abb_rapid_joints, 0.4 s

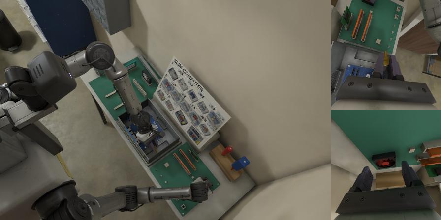R joints 22 -1 34 86 1 -82 -34, 548 -426 52, 44 0 -90, 1 100 0, 72. L joints 100 -1 -138 97 18 0 -92, 442 -128 169, -1 -66 -75, -99 -10 10, 14. Torso joints 466. Base. Camera 218 -375 1254, 32 31 -90, 79 -61 8
T_ROB_R: MoveAbsJ [21.8,-1.0,34.1,86.1,1.3,-81.9,-33.6], vmax, fine, tool0;
T_ROB_R: g_MoveTo 71.9;
T_ROB_L: MoveAbsJ [100.1,-1.4,-138.1,96.7,17.8,0.3,-92.1], vmax, fine, tool0;
T_ROB_L: g_MoveTo 13.7;
Set_torso [466.5];
Set_base [0.0,0.0,0.0];

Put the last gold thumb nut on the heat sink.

T_ROB_R: MoveAbsJ [21.8,-1.0,34.0,86.3,1.3,-82.1,-33.6], vmax, fine, tool0;
T_ROB_L: MoveAbsJ [105.4,-8.5,-146.0,97.6,36.9,-5.7,-99.3], vmax, fine, tool0;
T_ROB_L: g_MoveTo 0.0;
Set_torso [465.4];
